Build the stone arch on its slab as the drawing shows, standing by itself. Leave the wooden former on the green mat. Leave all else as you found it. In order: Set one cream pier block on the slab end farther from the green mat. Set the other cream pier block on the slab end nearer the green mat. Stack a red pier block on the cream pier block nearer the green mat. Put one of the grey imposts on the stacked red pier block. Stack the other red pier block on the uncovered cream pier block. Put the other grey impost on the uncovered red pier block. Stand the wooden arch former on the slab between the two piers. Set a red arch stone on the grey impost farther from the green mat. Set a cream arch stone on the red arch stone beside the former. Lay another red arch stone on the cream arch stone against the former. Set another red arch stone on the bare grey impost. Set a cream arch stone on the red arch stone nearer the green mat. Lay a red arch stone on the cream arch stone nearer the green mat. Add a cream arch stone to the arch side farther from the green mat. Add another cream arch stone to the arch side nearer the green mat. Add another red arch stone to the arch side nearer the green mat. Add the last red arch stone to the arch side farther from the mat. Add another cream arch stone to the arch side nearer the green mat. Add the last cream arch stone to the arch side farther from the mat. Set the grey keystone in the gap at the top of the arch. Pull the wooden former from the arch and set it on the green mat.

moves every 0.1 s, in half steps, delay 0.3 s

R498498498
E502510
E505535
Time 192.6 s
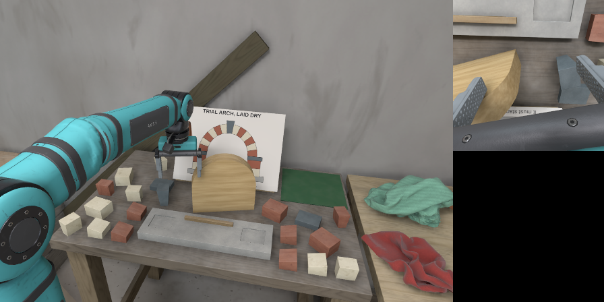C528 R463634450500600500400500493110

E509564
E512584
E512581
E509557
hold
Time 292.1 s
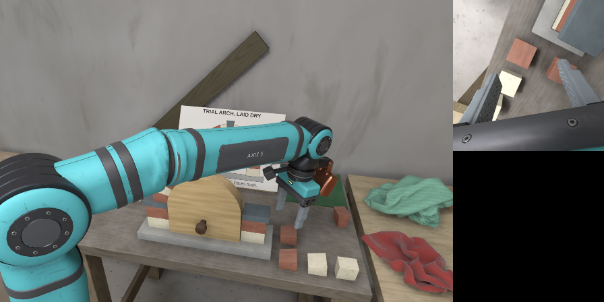C528 R543639404487599496465499594070

R507582490499554512500
R498562496500536506500
R496538496
hold
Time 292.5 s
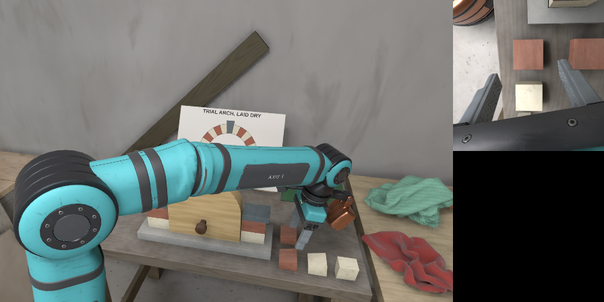C528 R548653401478597502508500600070

R498504498500502500500
hold
hold
hold
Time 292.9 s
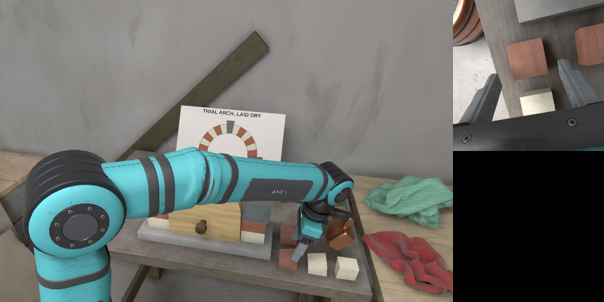C528 R547660401476597505519500598070

R494516499
R490534500500498500500
R486550501
R484552501
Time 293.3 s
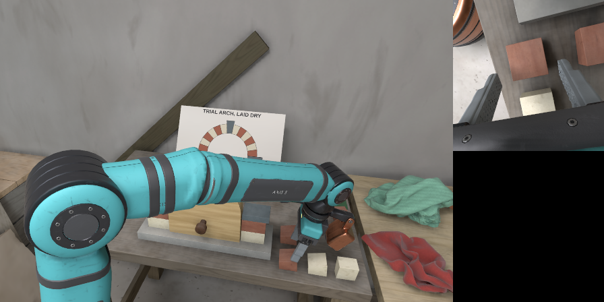C528 R547660401476597505519500598070

R485548499
R487538498
R492528500
R494516499
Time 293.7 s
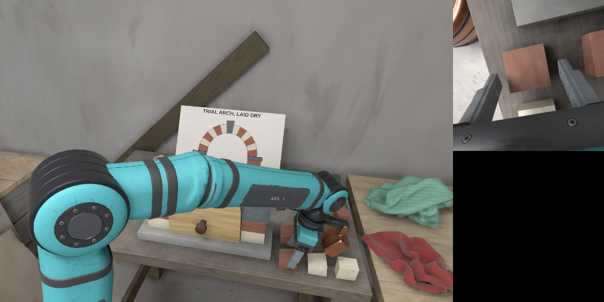C528 R545669401476597504518500598070

hold
hold
R498498498
R498498498502500500471
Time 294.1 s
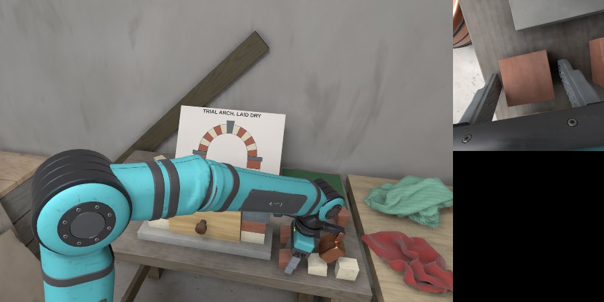C528 R544673401476597504518500598070

hold
hold
R500496498500500500500
R500494498
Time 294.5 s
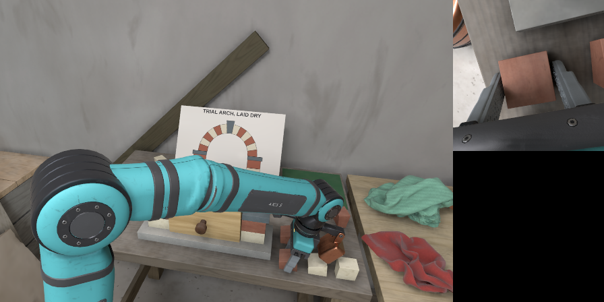C528 R544673401476597505518500598050

R500480498
R498458498
R498420502
R495384507
R488360514
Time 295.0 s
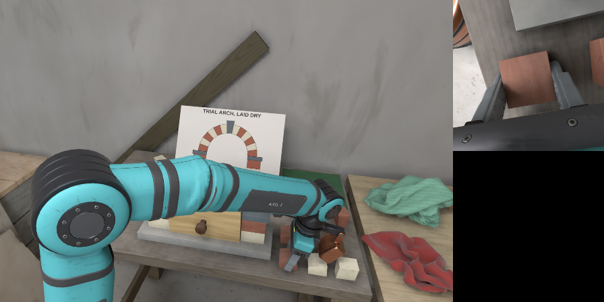C528 R544671401476597505518500598050

R480350522
R466354535
R450364548
R428388560
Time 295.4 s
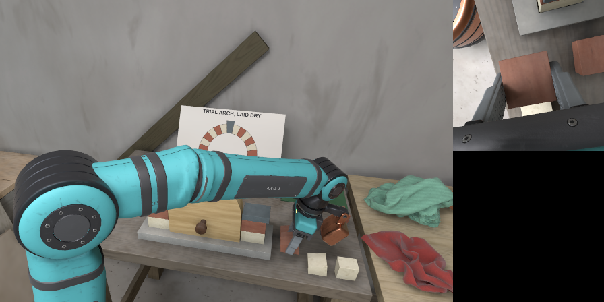C528 R543652403476597505518500598050

R407416568500498500500
R397462568
R400502563
R421526545
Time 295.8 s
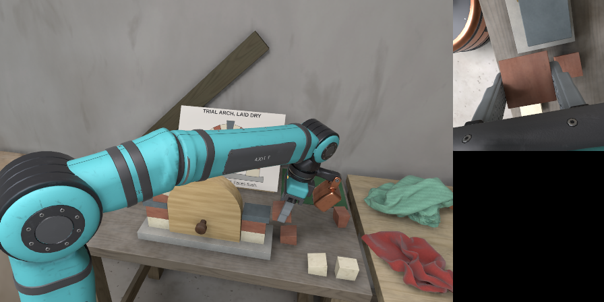C528 R533633412477597504518500598050

R446534528
R472524511
hold
hold
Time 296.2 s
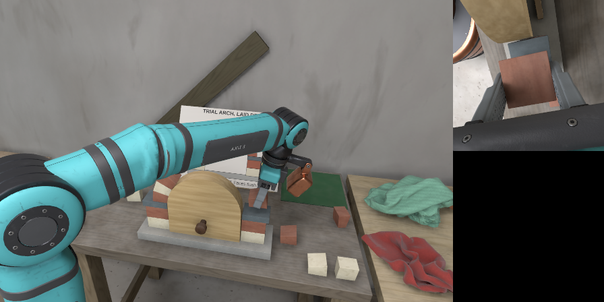C528 R520634421477597504518500598050

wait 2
R496506499
R492516499
R490520500
R489520498
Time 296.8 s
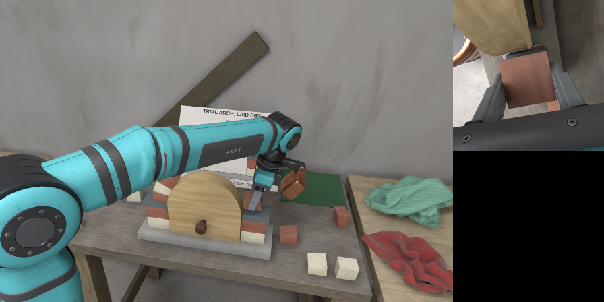C528 R519636422476597504518500598050

R493514497
R496508499
R498502498
R498500498
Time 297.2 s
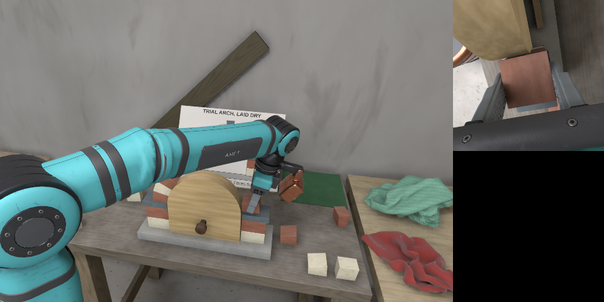C528 R517640422476597504518500598050

hold
hold
R498500498500500500516
hold
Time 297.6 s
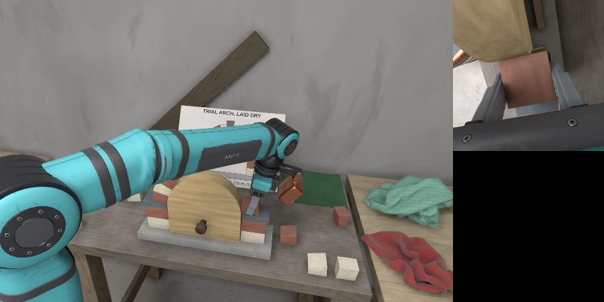C528 R517641422476597504518500598050

hold
hold
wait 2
R500488498
R506474497
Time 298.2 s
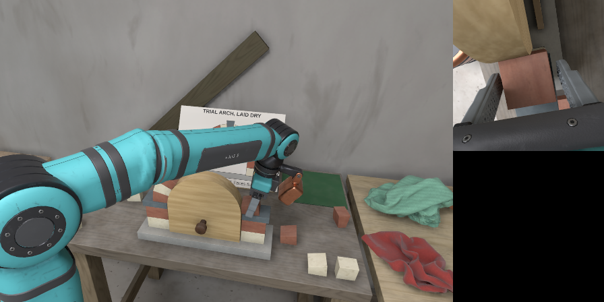C528 R517641422476597504517500598066

R513450494
R523422492
R542410482
R570410469499500496500
R595434454499500494504
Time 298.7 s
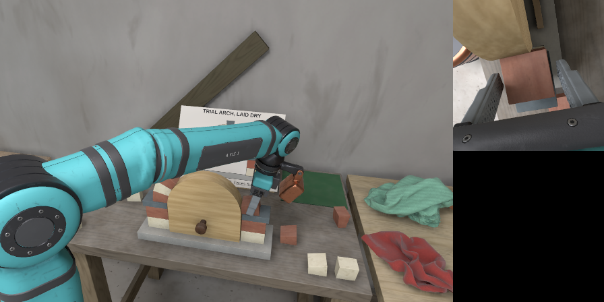C528 R519637422476597504518500598066

R616466443498502490500
R621504436498502486500
R618536434497502484500
R608566437497500482500
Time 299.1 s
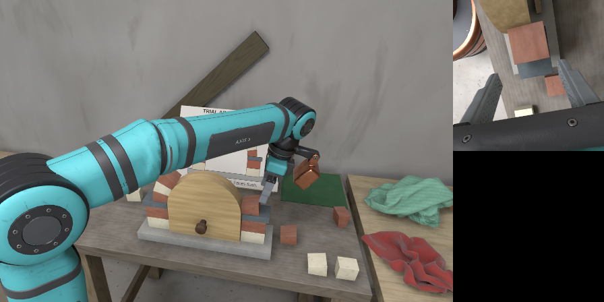C528 R530624417478598504518500598070

R601586440496500480500
R587602445496500480500
R576614451496500480500
R561620458495500483500
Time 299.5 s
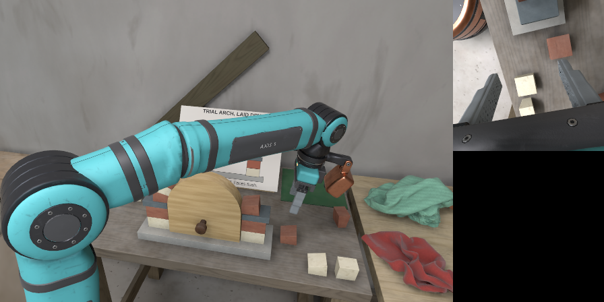C528 R549630407486599503519499598070

R547618467497500484500
R532600476498500488500
R517576484
R508548490499500494500
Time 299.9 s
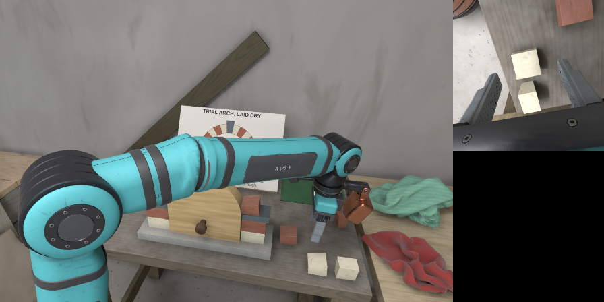C528 R561648400495600501519500598070

hold
hold
hold
hold
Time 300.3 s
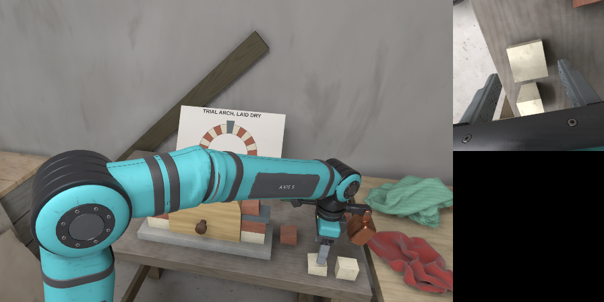C528 R564660398499600500519500598070

R498516500
R498534500
R498548498
R498550498
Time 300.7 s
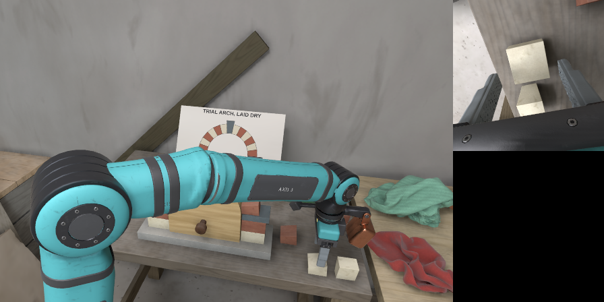C528 R564661397500600500519500598070

R500544498
R500536498
R500526498
R498516498500500500471
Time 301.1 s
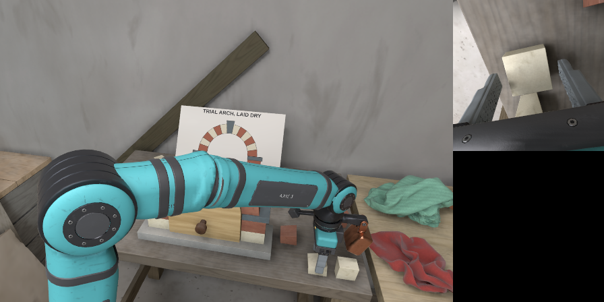C528 R564669398500600500519500598070

hold
hold
hold
R498496498
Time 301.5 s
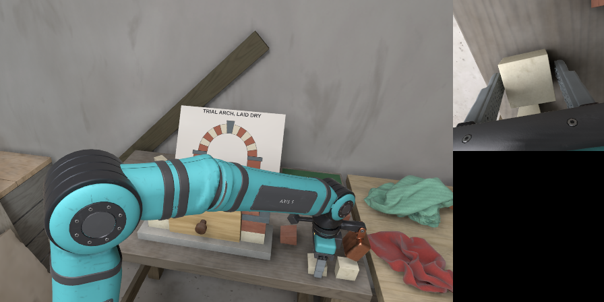C528 R564673398500600500519500598050

R498482498
R496460499
R491418504500500498500
R483384509499500496500
R470360516499500494500
R457352522499500494500
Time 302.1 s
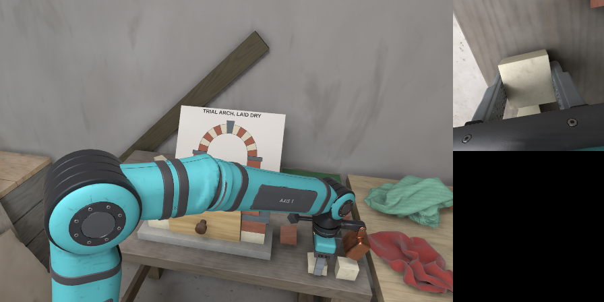C528 R564670398500600500519500598050

R444354527
R431360532499498496500
R420368538
R408378542501498496500
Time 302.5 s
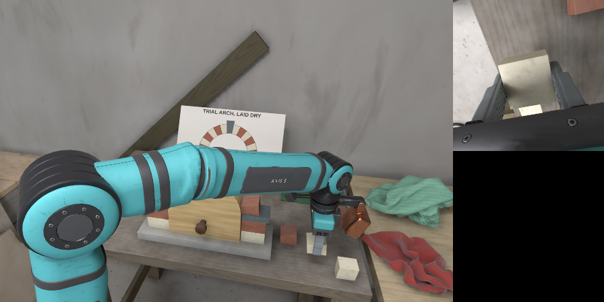C528 R560649401503600499519500598050

R397392547501500496500
R387408551499500492500
R378438557497500486500
R375470560496498480500
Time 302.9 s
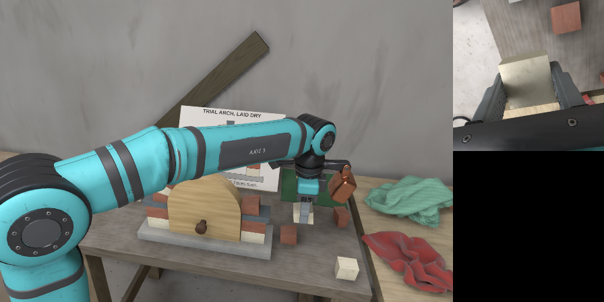C528 R547628407505600499518500598050

R382510556498498476500
R399540549498498476500
R429552533499500482500
R457548520
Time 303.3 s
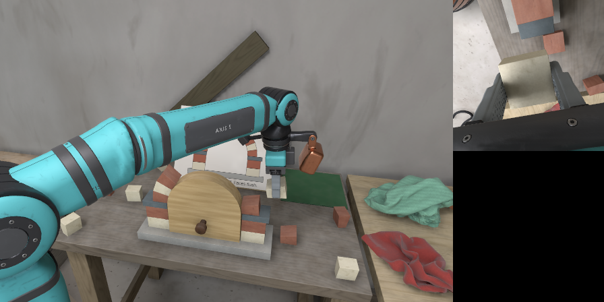C528 R528619416513599497518500598050

R479530508
R492514501500500498500
hold
hold
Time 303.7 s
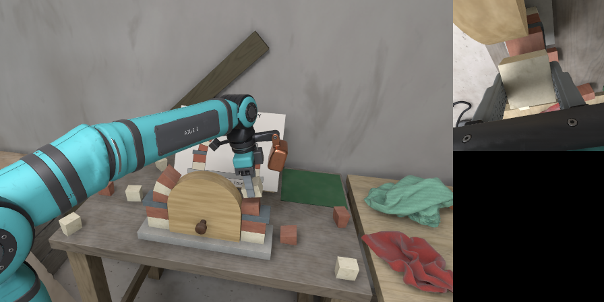C528 R517627422523597496517500598050

hold
R498506498
R496514499
R496520499
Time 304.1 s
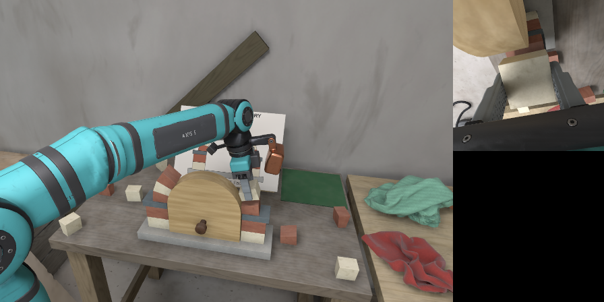C528 R517628422524597496517500598050

R496518499
R498512498
R498508498
hold
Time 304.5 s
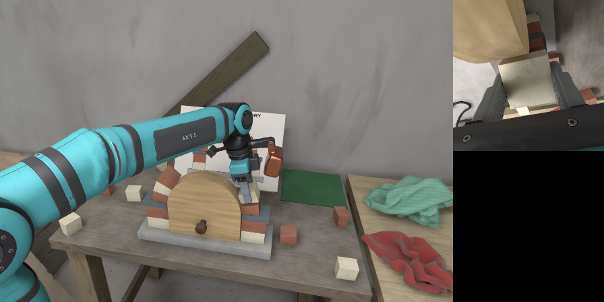C528 R516631422524597496517500598050

hold
R498500498
hold
hold
